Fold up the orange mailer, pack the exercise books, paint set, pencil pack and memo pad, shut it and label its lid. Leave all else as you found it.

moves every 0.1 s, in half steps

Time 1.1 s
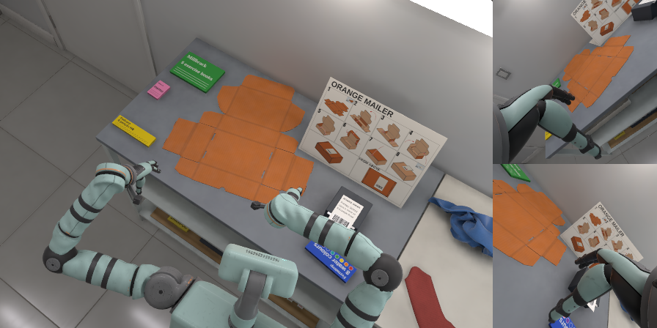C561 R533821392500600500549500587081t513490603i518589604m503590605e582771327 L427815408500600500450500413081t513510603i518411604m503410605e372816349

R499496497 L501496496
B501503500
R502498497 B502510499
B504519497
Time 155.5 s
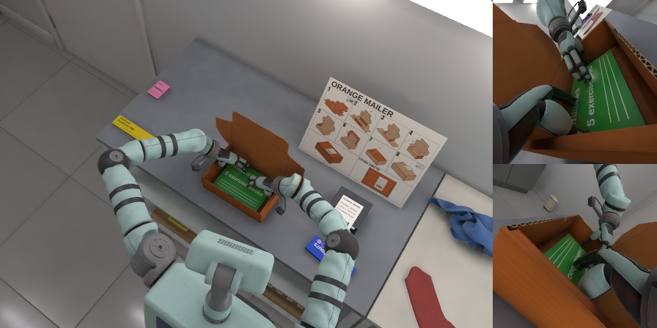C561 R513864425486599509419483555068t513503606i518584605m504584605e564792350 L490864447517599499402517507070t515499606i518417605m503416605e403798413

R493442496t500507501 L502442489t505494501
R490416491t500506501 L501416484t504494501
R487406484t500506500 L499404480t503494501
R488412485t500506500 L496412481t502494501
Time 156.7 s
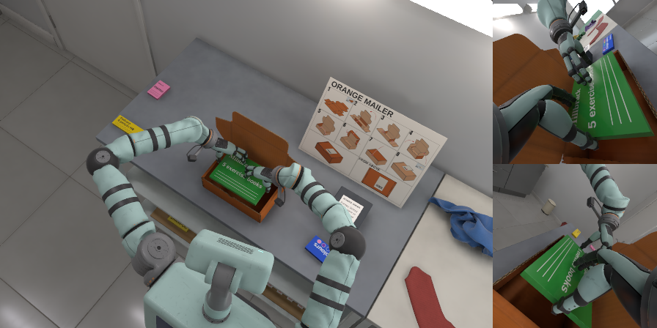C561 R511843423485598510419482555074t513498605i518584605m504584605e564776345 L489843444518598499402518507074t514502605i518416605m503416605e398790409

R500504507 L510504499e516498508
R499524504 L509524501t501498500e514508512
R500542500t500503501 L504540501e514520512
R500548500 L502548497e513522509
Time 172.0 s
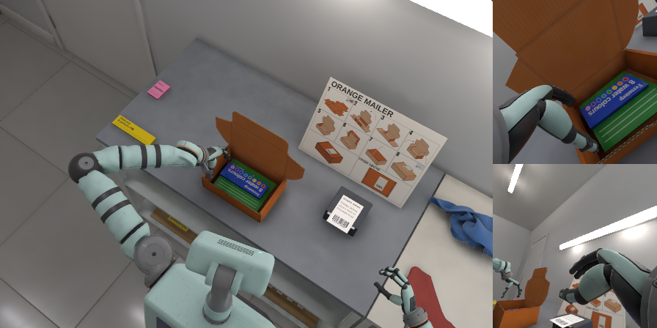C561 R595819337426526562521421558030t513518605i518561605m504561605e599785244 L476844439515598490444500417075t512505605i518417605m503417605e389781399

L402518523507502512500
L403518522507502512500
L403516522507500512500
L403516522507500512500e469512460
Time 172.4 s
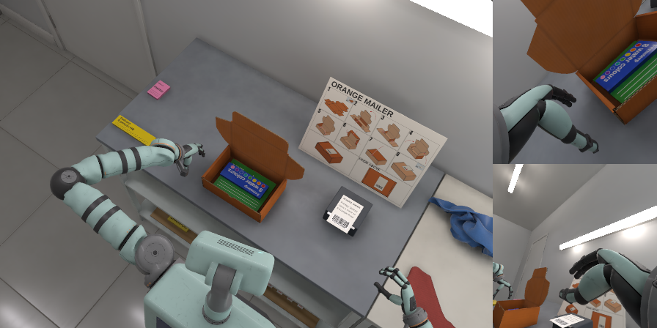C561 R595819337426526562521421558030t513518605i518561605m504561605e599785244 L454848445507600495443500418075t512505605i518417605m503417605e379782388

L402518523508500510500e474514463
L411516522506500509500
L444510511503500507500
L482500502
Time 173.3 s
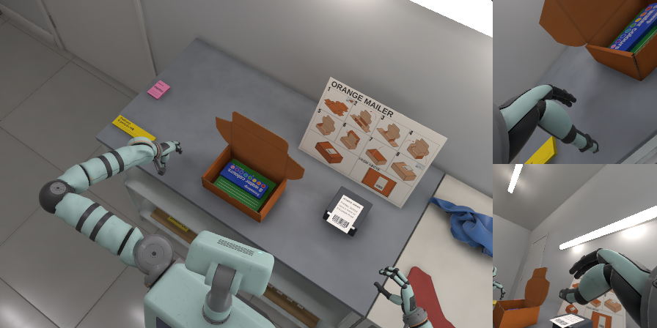C561 R595819337426526562521421558030t513518605i518561605m504561605e599785245 L436852449500600499443500418075t512505605i518417605m503417605e374784380

hold
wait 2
B501507500
B503519500
B506532500
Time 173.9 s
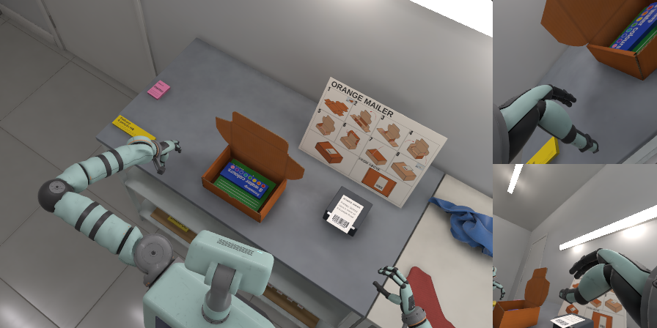C561 R594820339426525563522421557030t513518605i518561605m504561605e597785247 L435851451500600500443500418075t512505605i518417605m503417605e371784383

B508542500
B509551501
B509557501
B510559500
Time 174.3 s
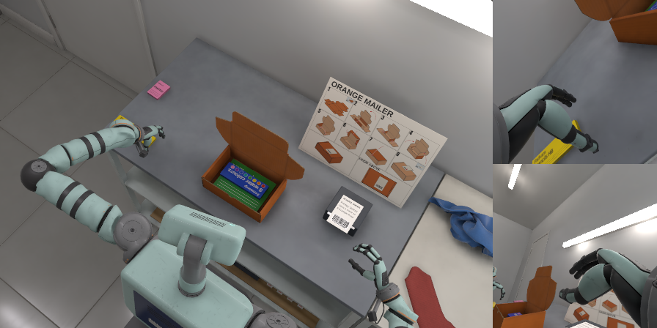C561 R576819356426526562521421558030t513518605i518561605m504561605e581785263 L418852468500600499443499418075t512505605i518417605m503417605e355784399

B510557501
B509553501
B508546500
B506537500
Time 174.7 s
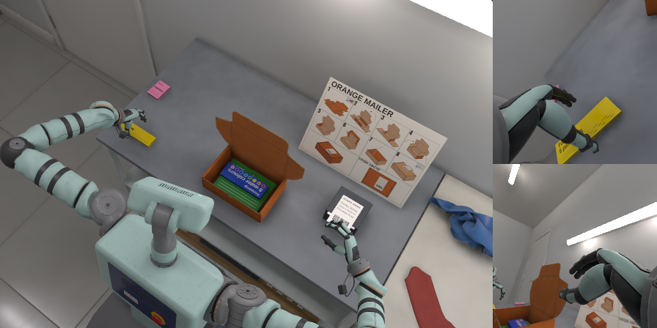C561 R558819373426526562521421558030t513518605i518561605m504561605e564785280 L400853484501600499443500418075t512505605i518417605m503417605e338784415

B504525501
B502511500
hold
hold
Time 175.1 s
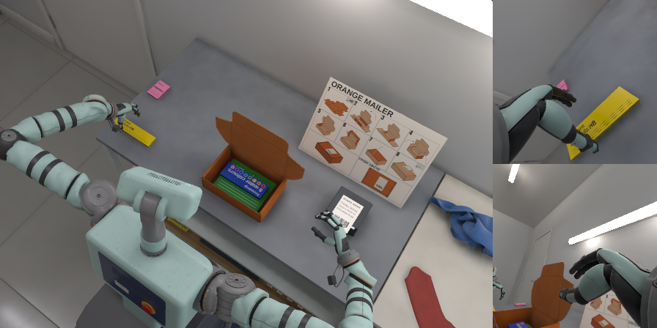C561 R554819377426526562521421558030t513518605i518561605m504561605e559785285 L395852489501600499443500418075t512505605i518417605m503417605e333784420

hold
hold
hold
hold
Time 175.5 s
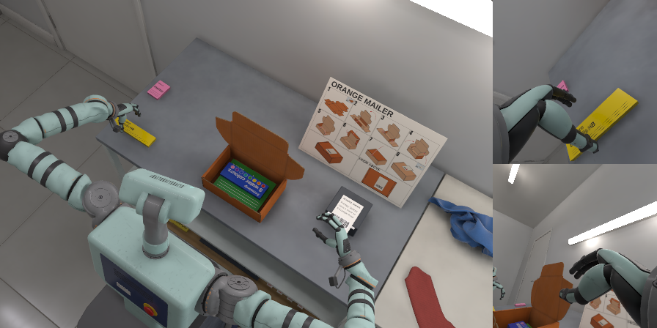C561 R554819377426526562521421558030t513518605i518561605m504561605e559785285 L395852489500600499444500417075t512505605i518417605m503417605e333784420

hold
hold
L503536499502502501500t501496500i500504500m500504500
L503572502t501495500
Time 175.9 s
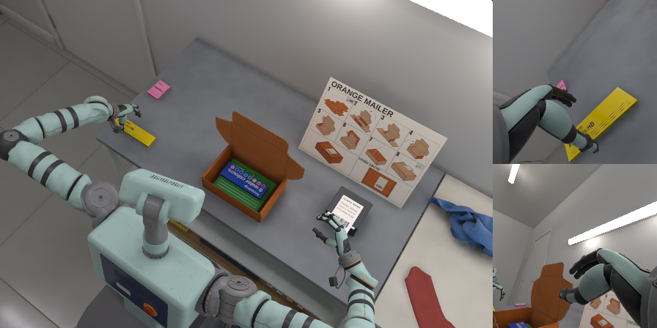C561 R554819377426526562521421558030t513518605i518561605m504561605e559785284 L396856489500600500443500418073t512504605i518418606m503418606e334784421

L502558501500502500500i500504500m500504500
L498530499t500496500i500504500m500505500
L497516498t500495500i500504500
L498512496i500504500m500505500
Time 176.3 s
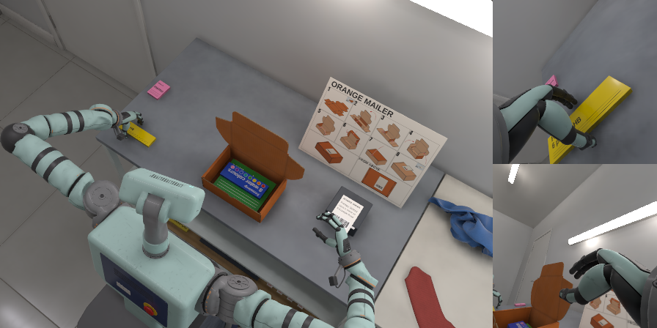C561 R554819377426526562521421558030t513518605i518561605m504561605e559785284 L396865489500600500442500418062t513498605i518424606m504424605e337784426

L499506497t500496500i500504500m500505500
Lt500496500i500504500m500505500
Lt500496500i500504500m500505500
Lt500496500i500504500m500505500
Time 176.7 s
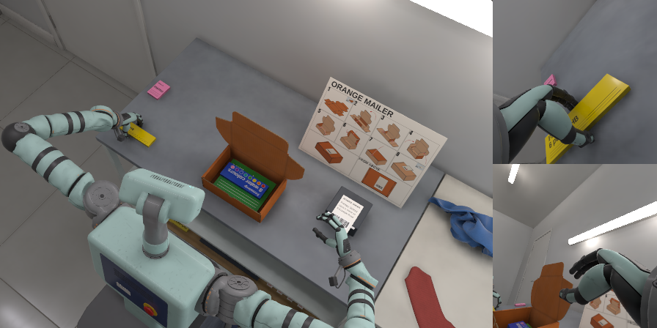C561 R554819377426526562521421558030t513518605i518561605m504561605e559785284 L396867489500600500442500418052t513493605i518429606m504429606e337784426

Lt500496500i500504500m500505500
Lt500496500i500505500m500505500
Lt500496500i500505500m500505500
Lt500496500i500505500m500501500
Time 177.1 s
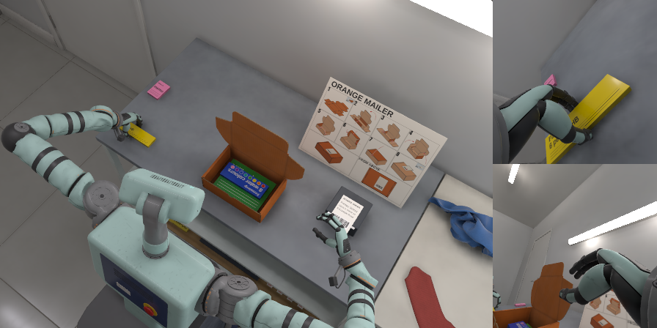C561 R554819377426526562521421558030t513518605i518561605m504561605e559785284 L396867489500600500442500418043t513490605i518434606m504434606e337784426

Lt500501500i500502500
Lt500488499i500507499m500505499
Lt501476495i500515497m500509497
Lt503466490i499521494m500512496
hold
L497496501t503467490i499522494m500513497
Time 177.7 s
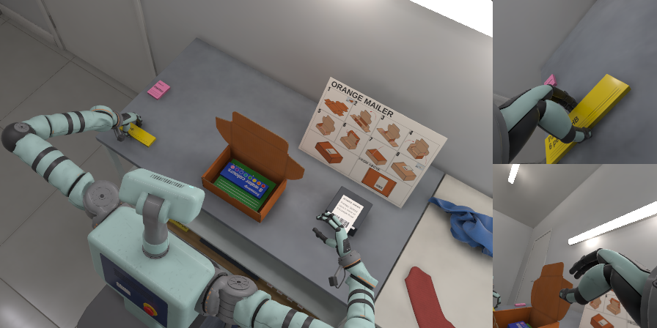C561 R554819377426526562521421558030t513518605i518561605m504561605e559785284 L396867489500600500442500418039t513487605i517436605m503436605e337784426

hold
hold
hold
hold
L513456495
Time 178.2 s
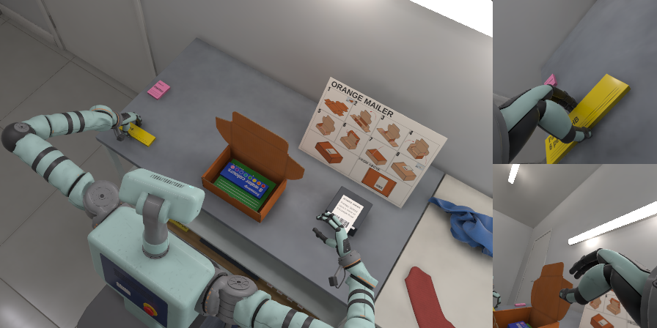C561 R554819377426526562521421558030t513518605i518561605m504561605e559785284 L396865489500600500442500418039t513487605i517436605m503436606e337784426

L531418490
L557422480
L580442474
L591454472
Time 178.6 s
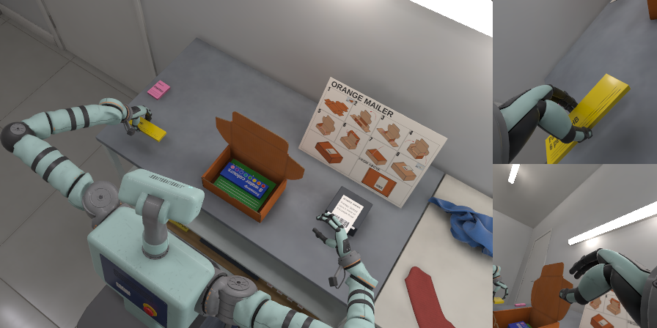C561 R554819377426526562521421558030t513518605i518561605m504561605e559785284 L410850485500600500442500418039t513487605i517436605m503436606e337783426

L594458472
L594464464
L594472457501500498500
L593480452e562484554
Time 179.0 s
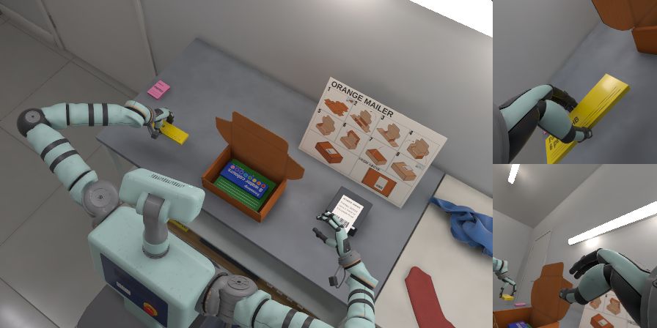C561 R554819377426526562521421558030t513518605i518561605m504561605e559785284 L432844477500600500443500418039t513487605i517436605m503436606e347781437

L590486449
L591488448
L592490446t501467490m501513496
L588492444
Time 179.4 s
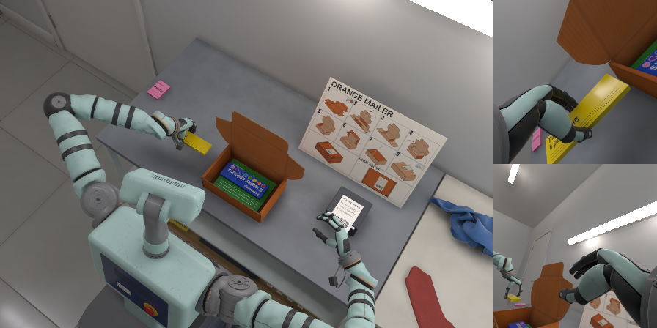C561 R554819377426526562521421558030t513518605i518561605m504561605e559785284 L453842465500600500443500418039t513487605i517436605m503436606e364777449

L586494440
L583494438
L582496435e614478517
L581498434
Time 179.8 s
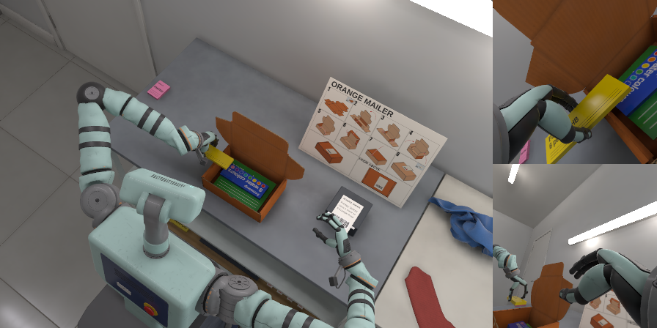C561 R554819377426526562521421558030t513518605i518561605m504561605e559785284 L472842451500600500443500418039t512487605i517436605m504436606e388772455

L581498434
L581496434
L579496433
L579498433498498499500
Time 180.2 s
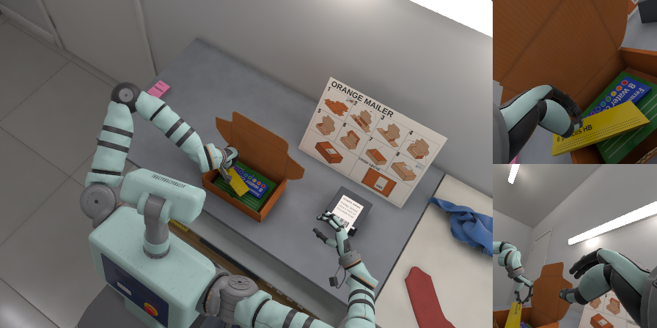C561 R555819377426526562521421558030t513518605i518561605m504561605e559785284 L491842436499600500443500418000t513461598i517454601m504447602e414769452

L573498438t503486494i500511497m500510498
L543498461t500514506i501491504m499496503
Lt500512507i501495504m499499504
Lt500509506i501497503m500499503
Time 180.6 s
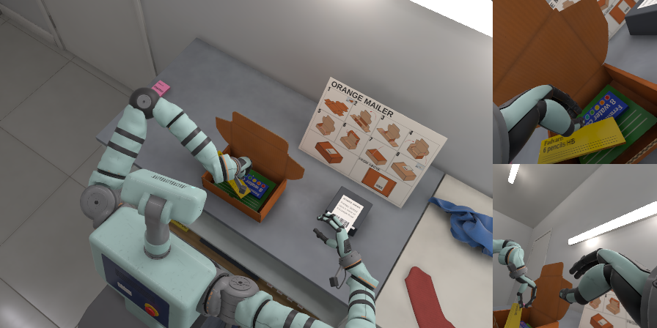C561 R555819377426526562521421558030t513518605i518561605m504561605e559785284 L499842429500600500443499418009t513470603i517448605m503448605e427768447

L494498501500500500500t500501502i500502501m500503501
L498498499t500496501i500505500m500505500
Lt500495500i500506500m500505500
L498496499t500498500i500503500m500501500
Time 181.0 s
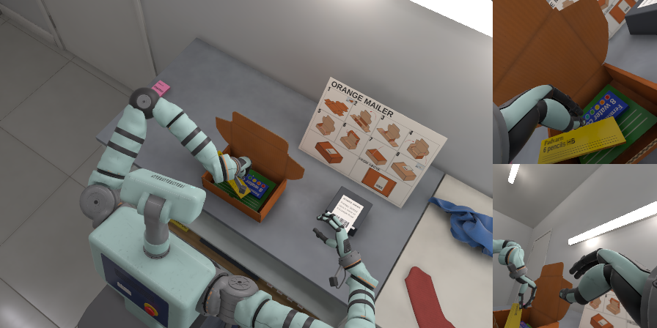C561 R555819377426526562521421558030t513518605i518561605m504561605e559785284 L499842429499600500443499418001t513467605i518453606m503453605e428768447

L494496501502504501500t500509500i500492500m500492500
L488498504503508507500t500515500i500485500m500488500
L485500504503508509500t500519500i500483500m500484500
L487500505506510509500t500520500i500481500m500483500
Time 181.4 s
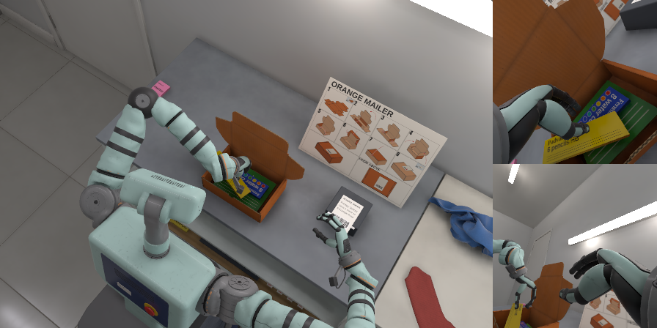C561 R554819377426526562521421558030t513518605i518561605m504561605e559785284 L497842430494600502439498421031t513482605i518439606m503439605e427768448

L487500505506510509500t500520500i500481500m500481500
L487500505505510511500t500517500i500484500m500483500
L487500505505510511500i500490499
L487500505504510508500t500505499
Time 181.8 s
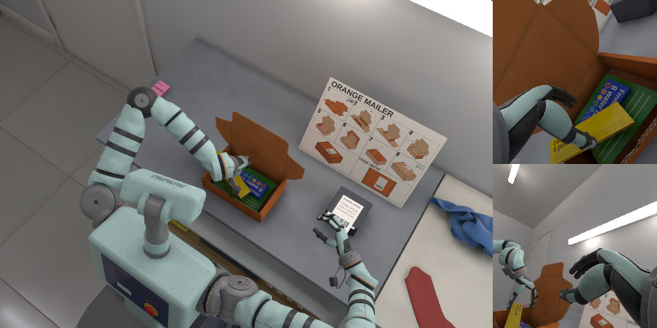C561 R555819377426526562521421558030t513518605i518561605m504561605e559785284 L494843432487599507433496426068t513501605i518420606m503420606e426768448

L487500505504510508500
L487500505505510511500
L487500505505510511500
L487498505506510509500
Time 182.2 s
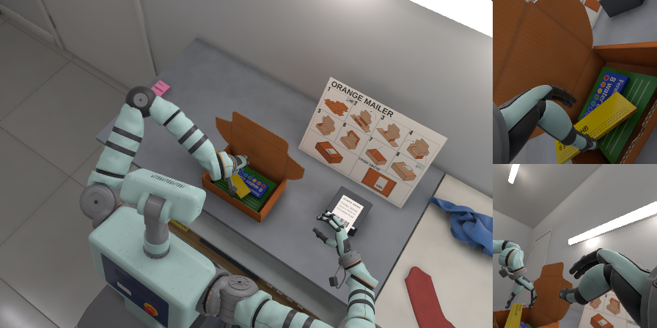C561 R555819377426526562521421558030t513518605i518561605m504561605e559785284 L492844434480597512428494431070t513502604i518419605m503420605e425768448

L487500505506510509500
L487500505503510509500
L484518506503506507500
L483542508
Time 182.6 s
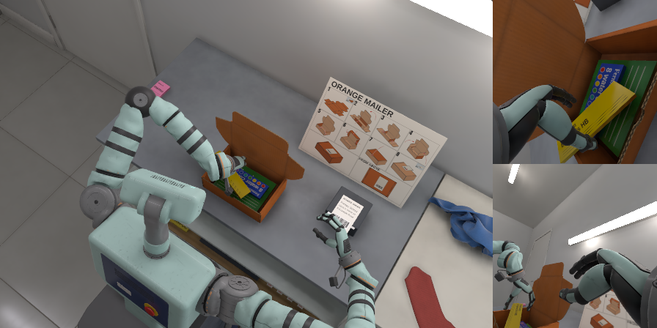C561 R555819377426526562521421558030t513518605i518561605m504561605e559785284 L489847435476596516424492435070t513502604i518419605m503420605e424769449

L486544507
L489532505
L492516502
hold
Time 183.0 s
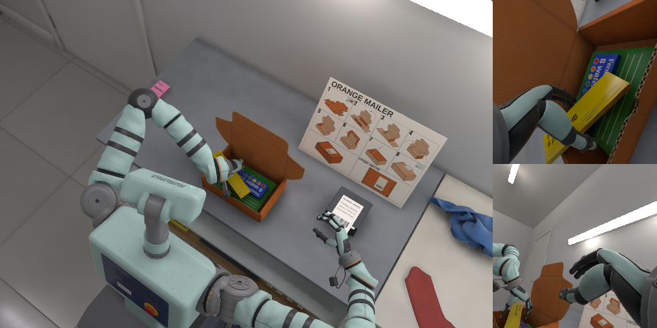C561 R555819377426526562521421558030t513518605i518561605m504561605e559785284 L487854436476596516424492435070t513502604i518419605m503420605e425774451

hold
hold
Lt500498500i500502500m500501500
Lt500494500i500506500m500505500
Lt500494500i500506500
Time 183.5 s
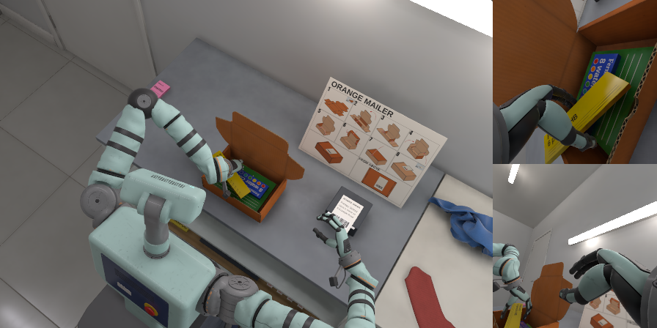C561 R555819377426526562521421558030t513518605i518561605m504561605e559785284 L487853436476596516424492435063t513499604i518423605m503422605e425774451

Lt500494500i500506500m500505500
Lt500494500i500506500m500505500
Lt500494500i500506500m500505500
Lt500495500i500506500m500505500
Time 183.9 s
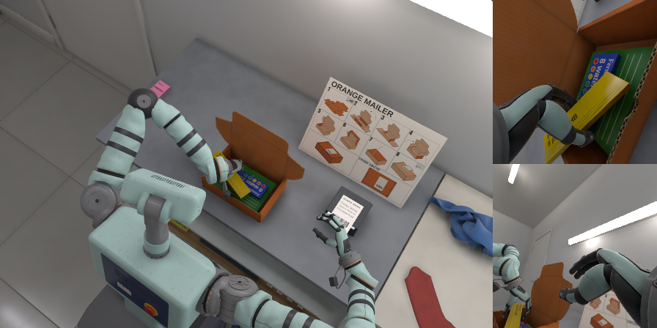C561 R555819377426526562521421558030t513518605i518561605m504561605e559785284 L487853436476596516424492435050t513492604i518430605m503428605e425774451

Lt500495500i500506500m500505500
Lt500495500i500505500m500505500
Li500505500m500505500
Lt500501500i500499500m500505500
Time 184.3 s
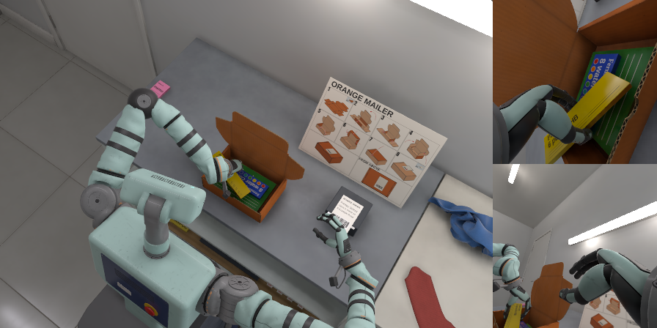C561 R555819377426526562521421558030t513518605i518561605m504561605e559785284 L487853436476596516424492435043t513489604i518434605m503434606e425774451

Li500499500m500505500
Lt500491499i500505499m500502499
Lt501477496i500514498m500505498
Lt503466491i499521495m500509497
